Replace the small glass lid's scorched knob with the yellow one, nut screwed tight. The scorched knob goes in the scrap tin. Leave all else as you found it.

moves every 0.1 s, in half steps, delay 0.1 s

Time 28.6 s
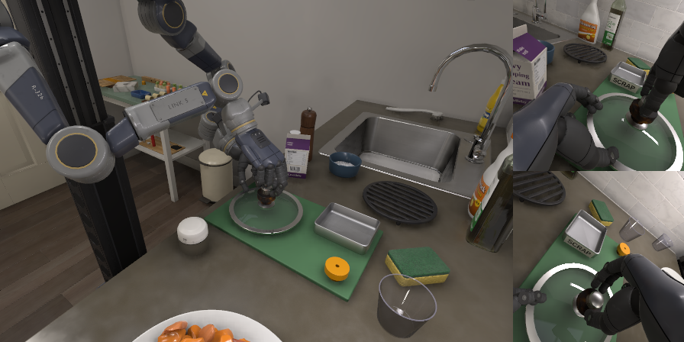C531 R507591386501600501561500421032t515523625i524570625m506570625r490540566l479539559e426558365 L503604405515561422401508487062t519490624i523414625m509413625r490459564l479461558e469559516

R498500499499606502500
R497500500499594502500
R497498500499574502500
R498498499500548500500
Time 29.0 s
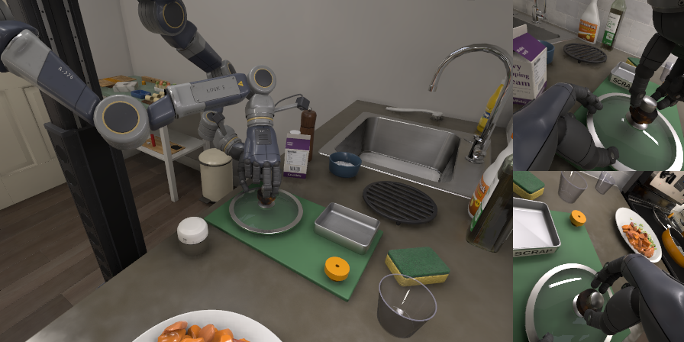C531 R507591386500600500496500400032t515523625i524570625m506570625r490540566l479539559e437549381 L503604405515561422401508487062t519490624i523414625m509413625r490459564l479461558e469559516

R498500499500522500500
hold
hold
hold
hold
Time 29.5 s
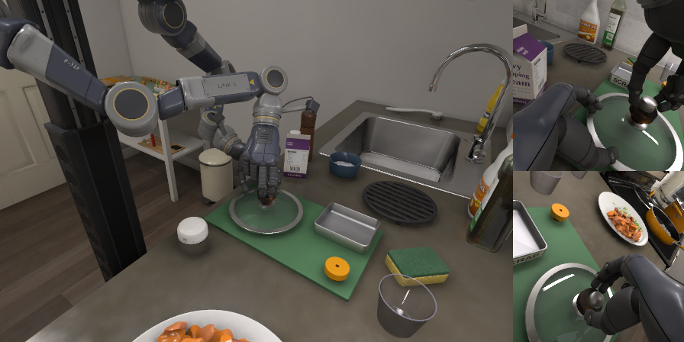C531 R507592386500600500487500401032t515523625i524570625m506570625r490540566l479539559e439546384 L503604405515561422401508487062t519490624i523414625m509413625r490459564l479461558e469559516

hold
R497500498
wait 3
R498500499t500506500i500495500m500495500
R498500499500498500500
